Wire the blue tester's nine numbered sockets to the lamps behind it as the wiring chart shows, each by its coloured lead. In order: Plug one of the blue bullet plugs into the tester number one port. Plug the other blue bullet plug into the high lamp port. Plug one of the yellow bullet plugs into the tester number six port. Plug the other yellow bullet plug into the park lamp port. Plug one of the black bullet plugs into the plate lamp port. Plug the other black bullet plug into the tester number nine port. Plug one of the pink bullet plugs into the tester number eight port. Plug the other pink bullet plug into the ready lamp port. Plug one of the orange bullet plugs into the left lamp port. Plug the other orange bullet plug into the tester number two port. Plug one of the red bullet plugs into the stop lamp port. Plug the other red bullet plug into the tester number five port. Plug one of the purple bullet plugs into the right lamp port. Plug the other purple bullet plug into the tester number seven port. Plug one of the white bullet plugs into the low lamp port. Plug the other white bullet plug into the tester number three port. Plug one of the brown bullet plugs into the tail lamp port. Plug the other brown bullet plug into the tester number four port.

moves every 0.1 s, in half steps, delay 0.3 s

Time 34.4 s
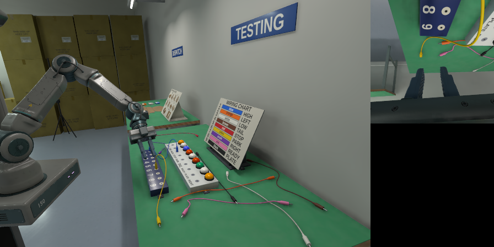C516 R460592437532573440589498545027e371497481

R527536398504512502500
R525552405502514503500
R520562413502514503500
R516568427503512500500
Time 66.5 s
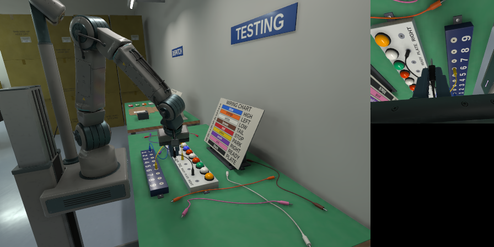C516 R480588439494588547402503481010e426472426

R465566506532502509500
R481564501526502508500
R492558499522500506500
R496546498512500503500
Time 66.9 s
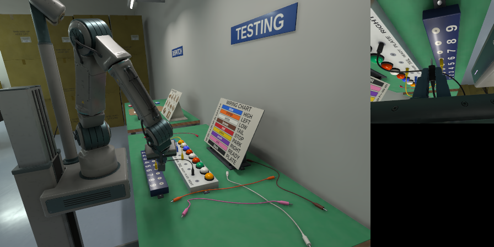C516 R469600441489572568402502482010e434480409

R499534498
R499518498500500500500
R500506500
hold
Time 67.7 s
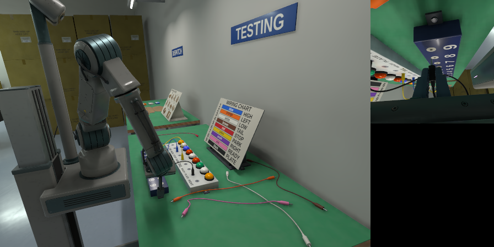C516 R468611441487564576402501482010e442492395

R498520501
R500518500
R500518500
R500520500
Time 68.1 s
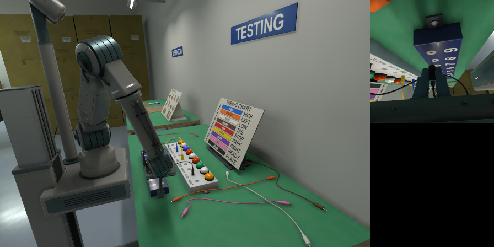C516 R468613441486564575402500482010e444494393

R500524500
R500530500497500500500e507526475
R500530500e501526474
R500530500493500498500e502522479
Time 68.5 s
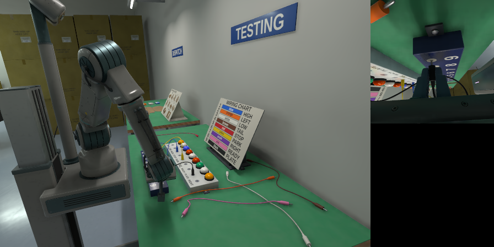C516 R468617441486564576402500482010e446497390

R501530502e507516490
R501528502
hold
hold
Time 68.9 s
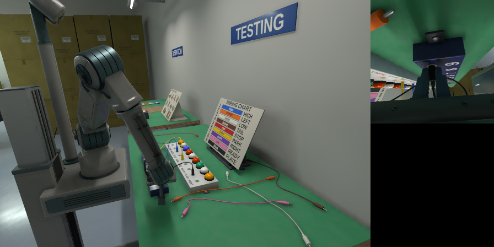C516 R468619441486563576402500482010e445500386

R501520502
R501514502494500499500
R501506502
R500500503
R500498503497502500500
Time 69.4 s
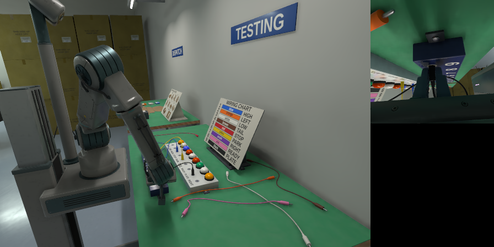C516 R468619441486563576402500482010e445500386

hold
hold
R501498502500500500517
hold
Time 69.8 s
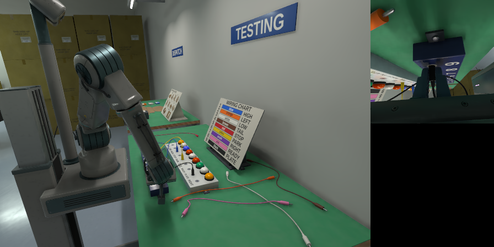C516 R468619441487565575402500482010e444499387

R500500500
hold
R500498497
R503484483
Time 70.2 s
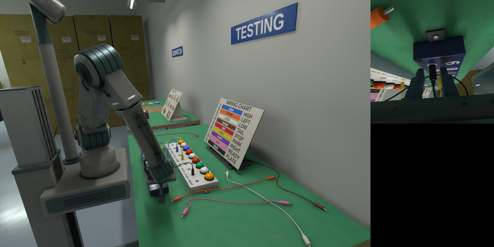C516 R468619442487565575402500482027e444499387

R505468466
R507446452494500502500
R508432450488502507500
R509438461477504509500
R505454474469506513500
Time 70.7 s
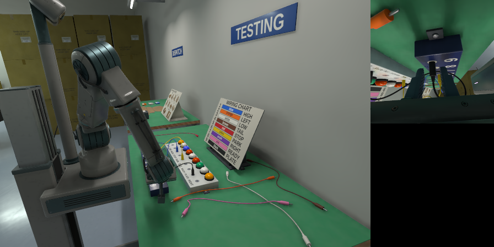C516 R469612435486566574402500482027e440494391

R506462481468506514500
R507464482465506513500
R511466482464508512500
R516468481464508512500
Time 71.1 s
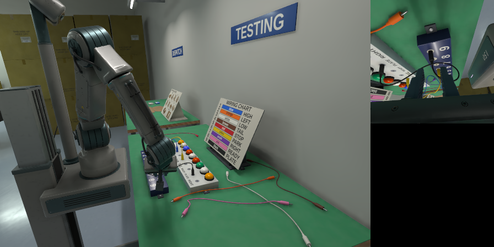C516 R470601428483578560401488488027e434481407

R521472482464508512500
R527478483464510512500
R534484485464510509500
R537490486464510509500
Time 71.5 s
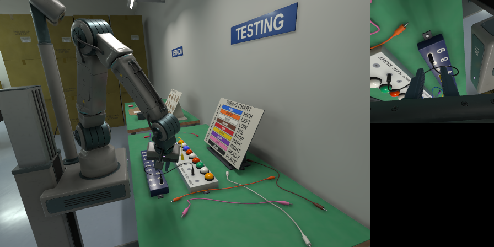C516 R473595425479588542402479496027e431475420

R538496487463510507500
R539502489463510507500
R537510490463510507500
R536518488464510504500
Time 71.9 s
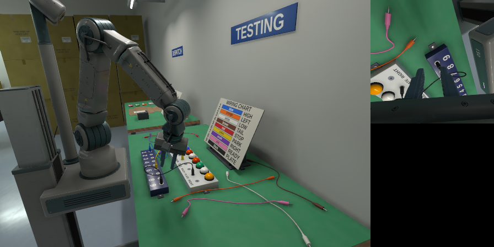C516 R481591421475595516405473512027e434475426

R532524489464508504500
R527528490462510503500
R526530488462510503500
R522532489462510503500
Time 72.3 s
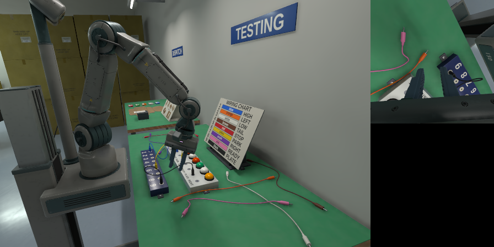C516 R488594419471596495407473524027e443478429

R519536489461508501500
R517536490463508500500
R516536491462508498500
R513538491462508498500
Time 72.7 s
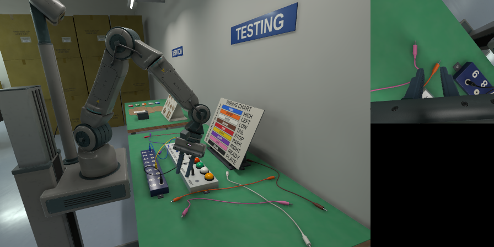C516 R493602417467589468410481539027e455484434

R512536493466506498500
R511534492469506498500
R508532491476504498500
R507530492484502499500
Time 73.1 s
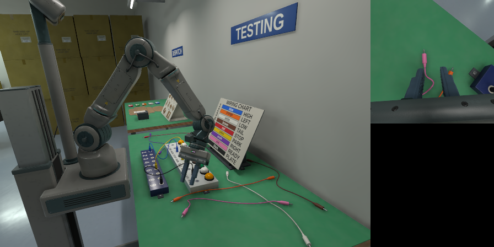C516 R496609415466579449412492547027e466492442

R504518495
R500508497
hold
hold
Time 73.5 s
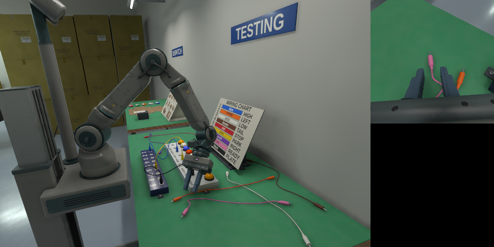C516 R498615413465571439413500550027e473499447

R493508488
R487516475500498500500
R484524467500496500500
R482528466500494500500
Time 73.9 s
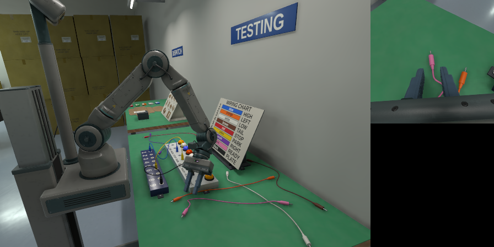C516 R497617411465571439413500550027e474499447

R483530470500494500500
R488530477500496500500
R491528484
R495524489500498500500
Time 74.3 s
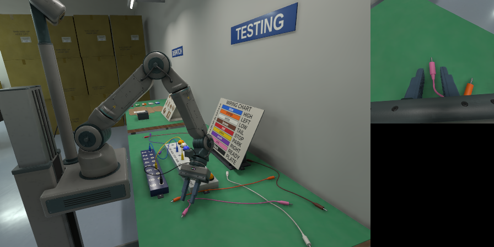C516 R494622405467571438412500547027e476501445

R498518494
R499514498
R500508500
hold
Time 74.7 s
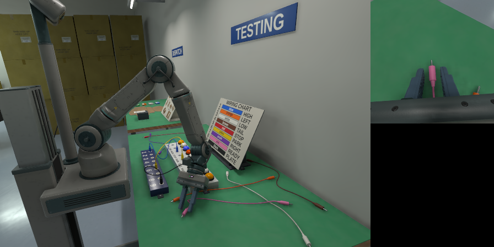C516 R493627403468571437411500546027e478505444

R500502500502500499473
hold
R500502500500500500500
R502502499
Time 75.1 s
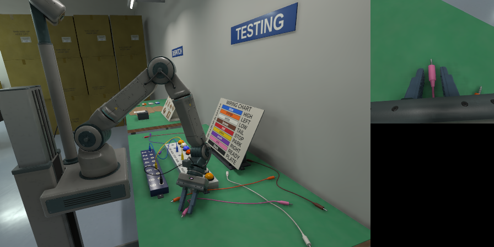C516 R493628403468571437411500545012e479505444

hold
hold
R499482506500502497500
R497464510498506494500
R497456512493514488500
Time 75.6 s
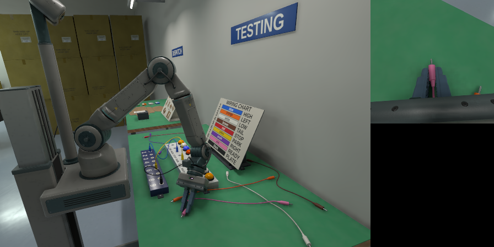C516 R493628403468571437411500546011e479505444

R498458511490520480500e473470507
R499460508488524477500
R498460507487526475500
R499462508487528475500
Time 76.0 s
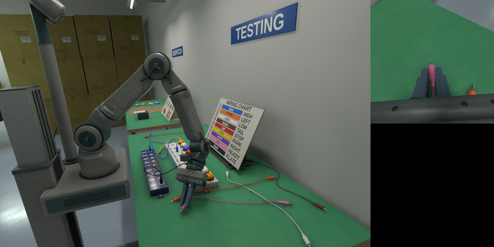C516 R492621405468571437415508552011e473499446

R498462511488528474500
R495462511488528474500
R497462512487526475500
R495462514487526475500
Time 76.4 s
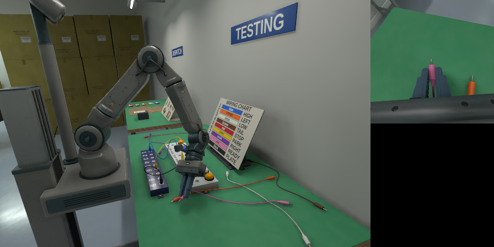C516 R492613407469571437430528565011e468493449

R495464516488528474500
R493466518488528474500
R491468519488526474500
R490468520488526474500
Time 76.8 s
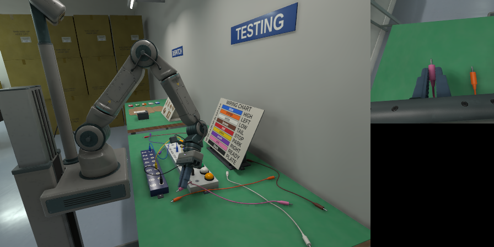C516 R491604410471571436454548575011e461488452

R488468521488528474500
R488472524488528474500
R487476527488526477500
R486478528489526475500
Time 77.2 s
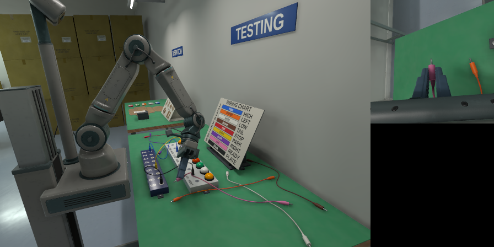C516 R489597414472571436480561577011e455484455

R486480528488528474500
R484482529488528474500
R484484532488526474500
R483486530488526474500
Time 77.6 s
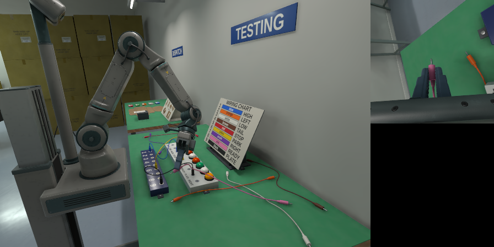C516 R486593419472571435504568573011e449481458

R481488531488528474500
R481492531488528474500
R482494533490526473500
R481496531490526473500
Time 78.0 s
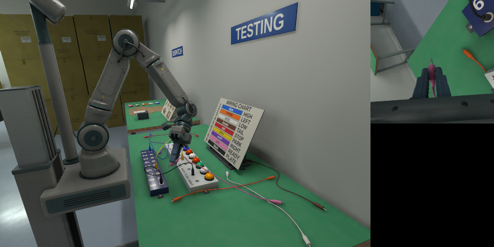C516 R482589426473571435532571563011e444479461

R479498533491528474500
R479500533489528475500
R479500533488528474500
R479504533490528473500
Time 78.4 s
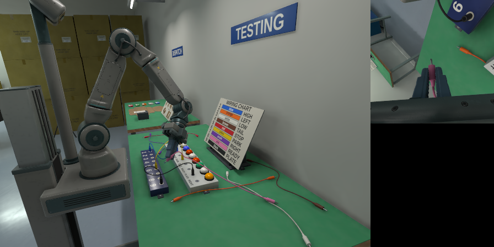C516 R478588433474571434557566549011e440477463

R479508533490526473500
R481512531490526473500
R481514531490528473500
R481518529490528473500
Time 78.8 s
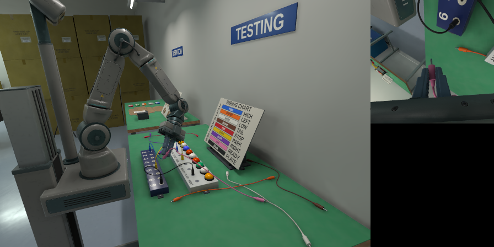C516 R474589440474570434577556530011e438477467

R482524526491526474500
R482528523491526474500
R483530520490528473500
R486532518490528473500
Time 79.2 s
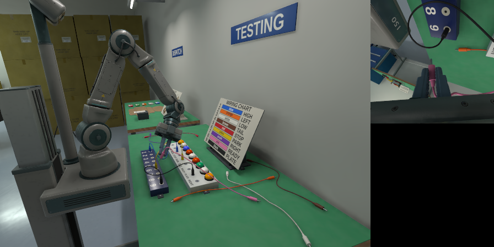C516 R470592446475570433591541509011e438478472

R488534514490526473500
R490536510491526474500
R492534509492524476500e515520527
R494532505492520479500e514518522
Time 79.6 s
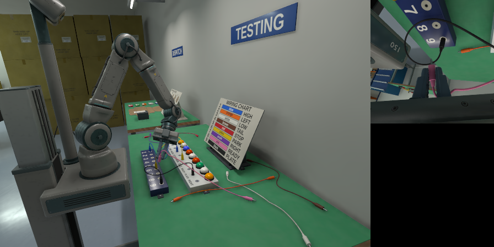C516 R466600450475570433597519485011e440482478

R494530502494516482500e512518523
R497530502496512488500
R498528501498508494500
R500518500
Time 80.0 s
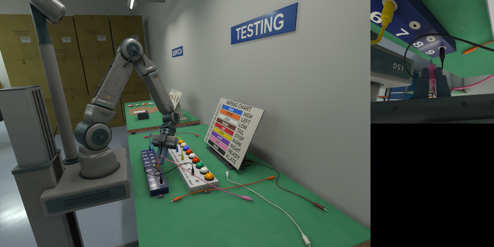C516 R465606452476570432595504470011e443486484

hold
hold
hold
R501508502502500499500
